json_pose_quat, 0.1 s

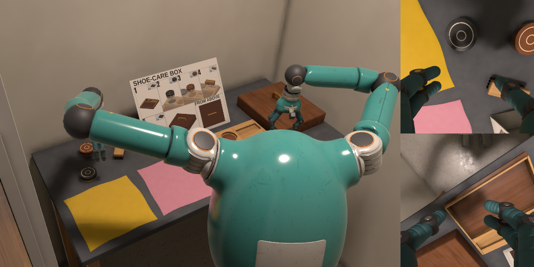R 363 -105 210, 0 0 -100, 0 100 0, 52, tips 0 -38 146, 12 31 147, -12 31 147. L 344 576 122, 1 0 -100, 98 19 1, 74, tips 0 47 146, 12 -44 147, -12 -44 147. Base. Camera -805 304 1145, 77 -7 -63, -5 -100 5
{"right": {"position": [0.363, -0.105, 0.210], "rotation": [0.000, 0.001, 1.000, 0.001], "gripper": 0.052, "thumb": [0.000, -0.038, 0.146], "index": [0.012, 0.031, 0.147], "middle": [-0.012, 0.031, 0.147]}, "left": {"position": [0.344, 0.576, 0.122], "rotation": [0.005, 0.634, 0.773, 0.001], "gripper": 0.074, "thumb": [0.000, 0.047, 0.146], "index": [0.012, -0.044, 0.147], "middle": [-0.012, -0.044, 0.147]}, "base": [0.000, 0.000, 0.000]}

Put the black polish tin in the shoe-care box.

{"right": {"position": [0.364, -0.105, 0.210], "gripper": 0.045, "thumb": [0.000, -0.032, 0.145], "index": [0.012, 0.024, 0.146], "middle": [-0.012, 0.024, 0.146]}, "left": {"position": [0.319, 0.609, 0.107], "rotation": [0.005, 0.536, 0.844, 0.002], "gripper": 0.075, "thumb": [0.000, 0.049, 0.146], "index": [0.012, -0.047, 0.147], "middle": [-0.012, -0.047, 0.147]}}
